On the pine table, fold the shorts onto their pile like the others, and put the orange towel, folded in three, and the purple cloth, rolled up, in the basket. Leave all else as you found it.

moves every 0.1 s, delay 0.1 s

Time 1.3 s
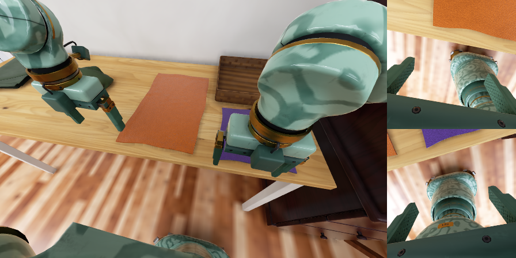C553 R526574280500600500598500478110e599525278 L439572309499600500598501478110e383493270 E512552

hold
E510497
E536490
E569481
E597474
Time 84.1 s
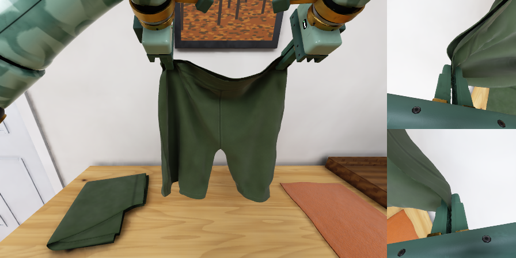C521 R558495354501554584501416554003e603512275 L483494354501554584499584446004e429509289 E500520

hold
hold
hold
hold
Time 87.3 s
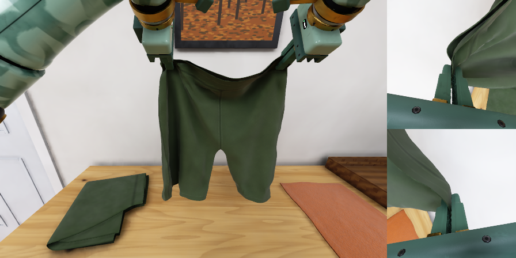C521 R558495354501554584501416554003e603512275 L483494354501554584499584446004e429509289 E500520

hold
hold
hold
hold
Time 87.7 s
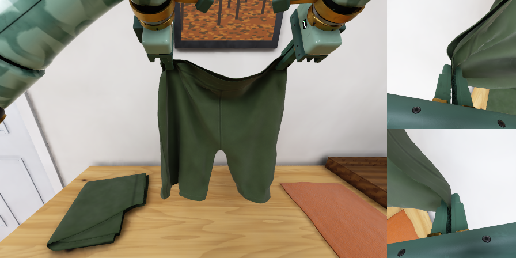C521 R558495354501554584501416554003e603512275 L483494354501554584499584446004e429509289 E500520

hold
hold
hold
hold
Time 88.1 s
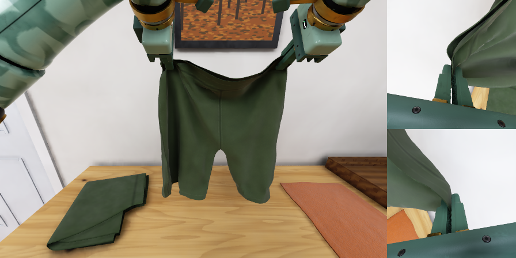C521 R558495354501554584501416554003e603512275 L483494354501554584499584446004e429509289 E500520

hold
hold
hold
hold
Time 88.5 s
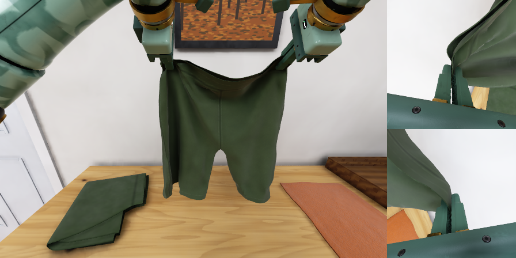C521 R558495354501554584501416554003e603512275 L483494354501554584499584446004e429509289 E500520

hold
hold
hold
hold
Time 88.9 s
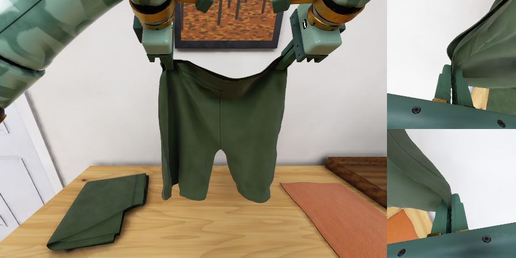C521 R558495354501554584501416554003e603512275 L483494354501554584499584446004e429509289 E500520

hold
hold
hold
hold
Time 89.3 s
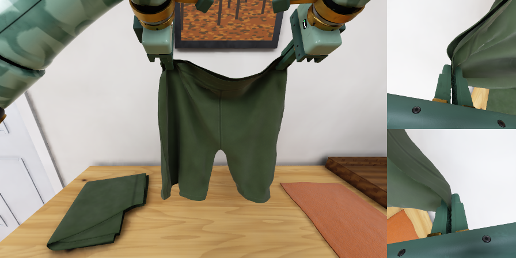C521 R558495354501554584501416554003e603512275 L483494354501554584499584446004e429509289 E500520

R502499512502500500500 L500499511502500500500
R503499525504500500500 L500500524504500500500
R504501532506500500500e494507510 L500501532505500500500
R504501531506500500500 L500500531506500500500
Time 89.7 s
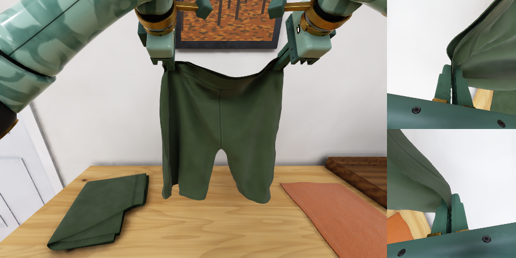C521 R559495361501551586501414551003e601514277 L483495361501551586499586449004e430510290 E500520

R504499528506500500500 L501499528506500500500
R503499529506500500500 L500499529506500500500
R504500530506500500500 L500500530506500499500
R504500530506500500500 L500500530506500499500
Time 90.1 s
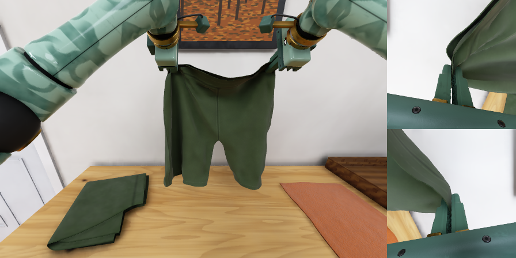C521 R561496374501545589501411545003e598517282 L483495374500545589499589455004e435514293 E500520

R504499529506500500500 L501499530506501500500
R503498529506500500500 L501499529506501500500
R504499530506500500500 L500499529506500500500
R504499530506500500500 L500500530506500500500
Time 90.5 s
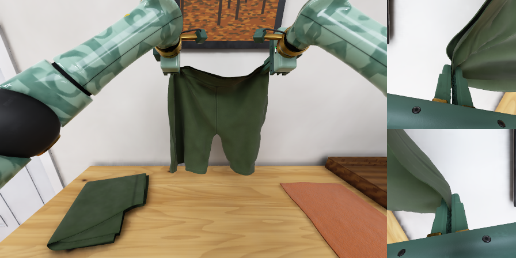C521 R563496387501539592501408539003e593519286 L483496387501539592499592461004e440516294 E500520

R504499529506500500500 L501500530506500500500
R504500526506501500500 L501500527505500500500
R502503514 L500503515
R500508500501500500500 L500506500501500500500
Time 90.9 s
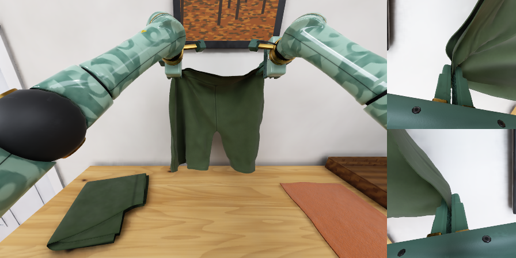C521 R565498399501532595501405532003e585521290 L483497399501533594499594467004e451516293 E500520

R499510493499500500500 L499509493499500499500
R499510492498500500500 L499511492498500499500
R500511492497500500500 L499511492498500500500
R500512491497499500500e512503497 L499511491498500500500
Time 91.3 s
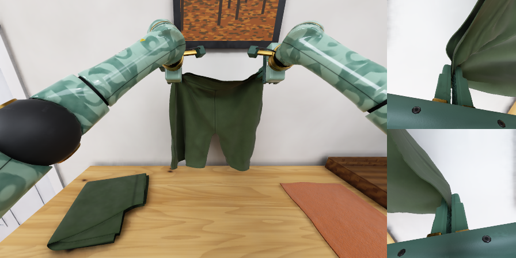C521 R564502397501534594501406534003e588523290 L483502397501534594500594466004e447519295 E500520

R499514486497499500500 L499513486497500500500e480507503
R499515480496500500500 L499516480496500500500e477505503
R499516477496500500500 L498517476495500500500e477509503
R499518476495500500500 L498518476495500500500e480511503
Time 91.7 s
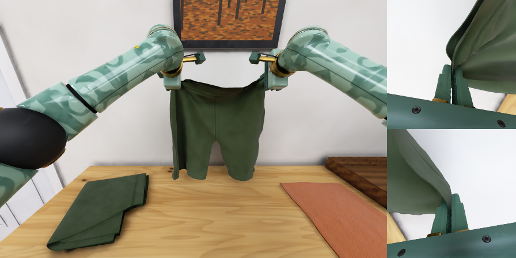C521 R564509391501539592501408539003e595525287 L483508391501539592500592461004e439523297 E500520

R499519477495500500500 L498519478495500500500e482508502
R499518477495500500500 L499518477495500500500
R499522475494500500500 L499521474494500500500
R499527474494500500500 L499527474494500501500
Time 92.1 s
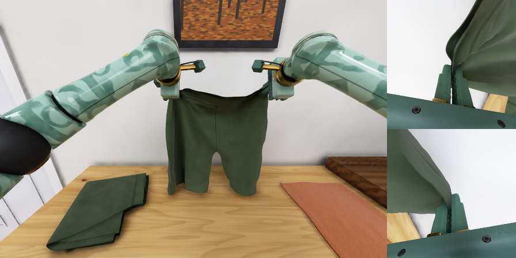C521 R564517381501545590501410544003e603528284 L482516381501545589500589455004e430526298 E500520

R500530474493500499500 L499530475494500500500
R500530474493500499500 L499530474493500500500
R499529473493499500500 L499529473493500500500
R500530473493500500500 L499529473493500500500
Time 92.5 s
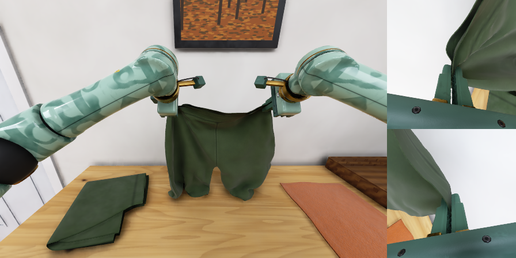C521 R563529370501552585501415552003e610532279 L482529371501552585499585448004e423531298 E500520

R500531473493500500500 L499531473493500501500
R499530474493500500500 L499530474493499501500
R499529474493500500500 L499530474493500500500
R500529473493500500500 L499530473493500500500
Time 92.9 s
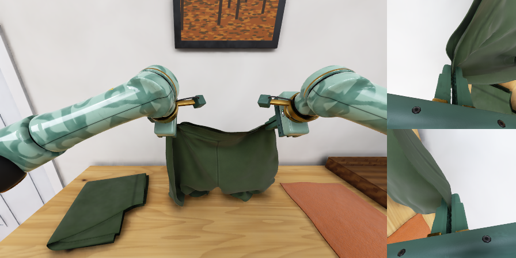C521 R563542359501560580501420560003e616536275 L482542360500559580499580441004e418535297 E500520

R500530473494500500500 L499530473493500500500
R500530473494500500500 L500529474493500500500
R499530474493500500500 L500530473493500500500
R499529474493500500500 L499529473493500501500
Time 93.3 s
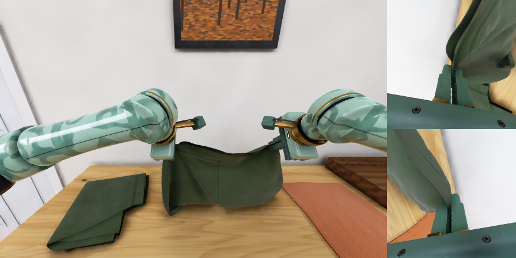C521 R563555348501566575501425566003e621539270 L482554349501567575499575433004e413537297 E500520

R499529473493500500500 L499530473493500500500
R500529473493499500500 L499529474493500500500
R500529474493499500500 L499529474493500500500
R499527476494500500500 L499527475494500500500
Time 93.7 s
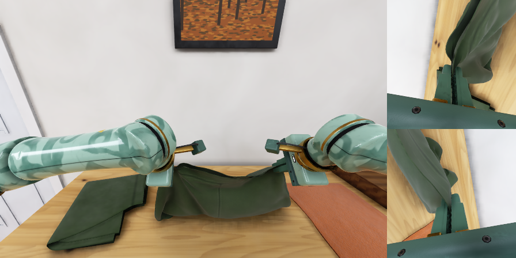C521 R563568337500573568501432573003e624542266 L481567338501573568499568427004e410539296 E500520

R499517484 L500517484496500500500
hold
R500500499499500500500 L500500499
hold
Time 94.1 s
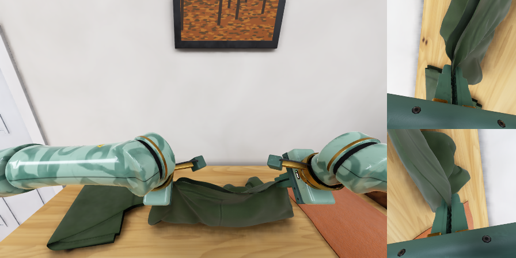C521 R562574332500576565501435576003e626544263 L481573332501576565499565424004e410540296 E500520

hold
hold
E498509
E493532
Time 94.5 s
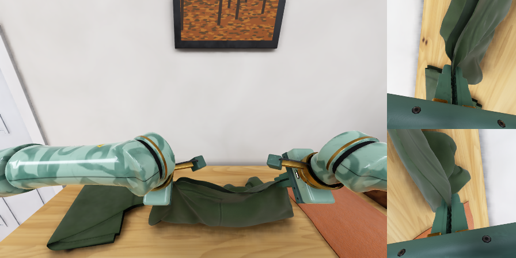C521 R562574332500576565501435576003e626544264 L481573332501576565499565424004e410540296 E500520

E486562
E481586
E480590
E484571
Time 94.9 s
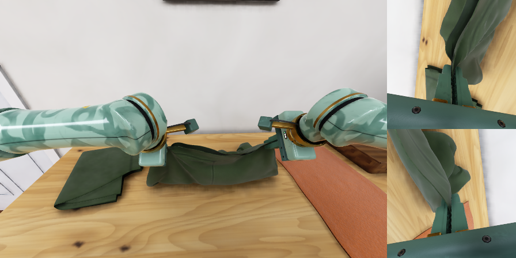C535 R556568336497576565497435576003e624539271 L475568332497576565503565424004e406535291 E497535

hold
hold
L500499499
hold
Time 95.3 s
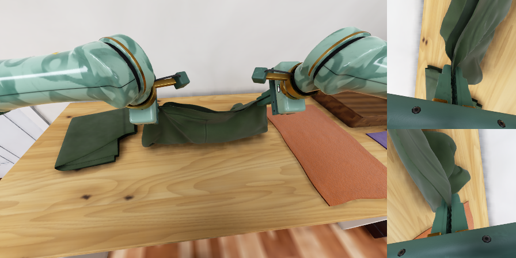C546 R552564340494576565494435576003e622535278 L471564332495576564507565424004e403531289 E494546

hold
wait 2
B496500500
B484500500
B468500500
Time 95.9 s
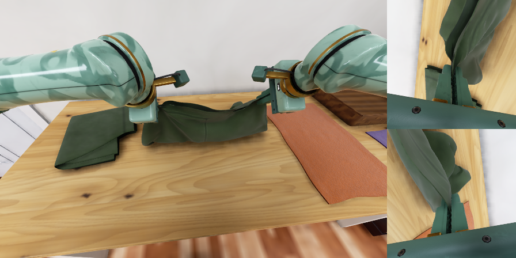C547 R552564340494576564494435576003e622534278 L471564332495576564507564424004e403530289 E494546

B454500500
B447500500
B448500500
B457500500
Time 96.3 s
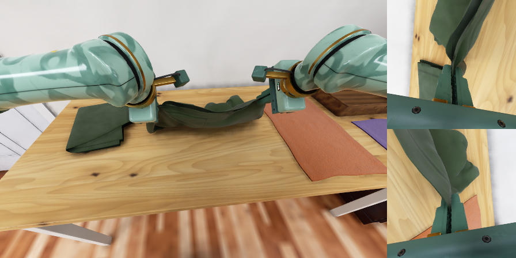C546 R552564340494576565494435576003e621535282 L471563333494576565507565424004e403531292 E494546

R500501501 B471500500
hold
hold
hold
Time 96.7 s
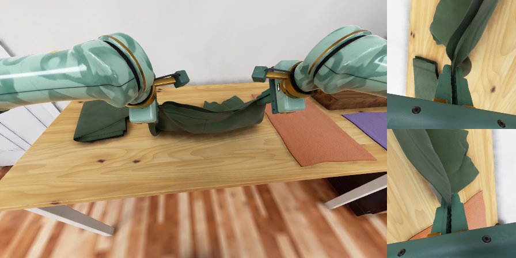C546 R552564340494576565494435576003e622535279 L471563333494576565507565424004e403531289 E494546

hold
R500497497500500500500
hold
hold
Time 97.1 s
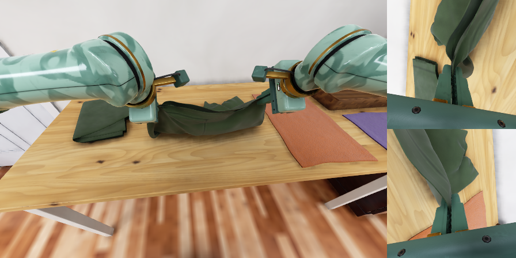C546 R552564340494576564494435576003e622535279 L471563332494576565507565424004e403530289 E494546

L500498499
hold
R500502497499500500500 L500502497499500500500
R500514491496500500500 L500514492496500500500
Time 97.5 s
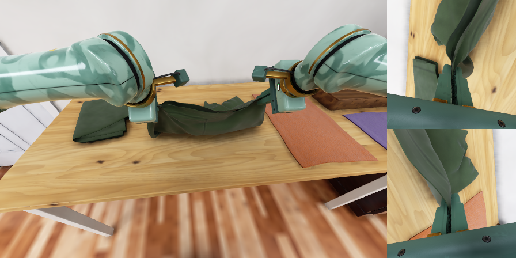C546 R552564340494576564494435576003e622535278 L471563332494576564507565424004e403530289 E494546

R501525485493500499500 L500525486493500499500
R501529483492500499500 L501529483492500499500
R501529482492500499500 L501530482491500499500
R501529482491500499500 L500530482491500500500
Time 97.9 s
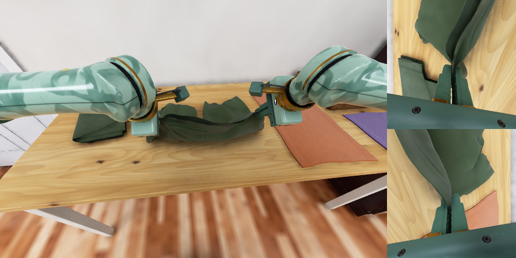C546 R552574335494582557493443582003e622537278 L471573327495582557507557418004e403533289 E494546

R501528482491500499500 L500529482491500500500
R501528483491500499500 L501529483491500499500
R501529482491500499500 L501529483491500499500
R501529482492500499500 L500529483492500499500e499521499
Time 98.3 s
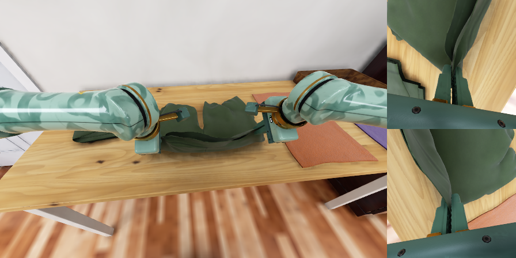C546 R552587327496589546493454588003e623540277 L471586320496589546508546412004e402539289 E494546

R501527483492500499500 L500527483492500499500
R501523487494500499500 L501523486494500499500
R501519490496500499500 L501519490496500500500
R501518491496500500500 L501518492496500500500
